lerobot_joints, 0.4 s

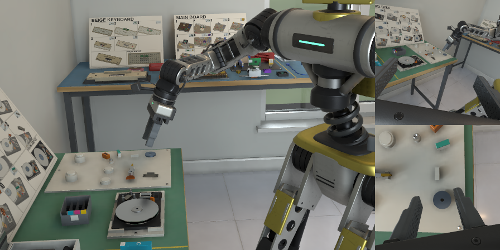R joints -26 63 14 131 -135 79 50, 344 -383 858, 38 -12 -92, -32 -95 -1, 46. L joints -27 39 54 121 -41 92 -62, 255 302 1074, 26 -96 -9, -96 -26 -3, 110. Torso joints 407. Base. Camera 845 662 1327, -49 -80 -35, -85 53 -3
{"right_j1.pos": -26.5, "right_j2.pos": 63.1, "right_j3.pos": 13.5, "right_j4.pos": 131.3, "right_j5.pos": -135.2, "right_j6.pos": 79.3, "right_j7.pos": 50.2, "right_grip.pos": 42, "left_j1.pos": -27.3, "left_j2.pos": 38.7, "left_j3.pos": 53.7, "left_j4.pos": 120.7, "left_j5.pos": -40.9, "left_j6.pos": 92.3, "left_j7.pos": -61.6, "left_grip.pos": 100, "t1.pos": 407.3, "forward.pos": 0.0, "left.pos": 0.0, "turn_left.pos": 0.0}

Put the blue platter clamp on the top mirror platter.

{"right_j1.pos": -26.5, "right_j2.pos": 62.6, "right_j3.pos": 11.9, "right_j4.pos": 130.5, "right_j5.pos": -137.1, "right_j6.pos": 78.5, "right_j7.pos": 50.3, "right_grip.pos": 39, "left_j1.pos": -27.3, "left_j2.pos": 38.7, "left_j3.pos": 53.8, "left_j4.pos": 120.8, "left_j5.pos": -40.9, "left_j6.pos": 92.3, "left_j7.pos": -61.6, "left_grip.pos": 100, "t1.pos": 407.2, "forward.pos": -0.3, "left.pos": 0.0, "turn_left.pos": 0.0}
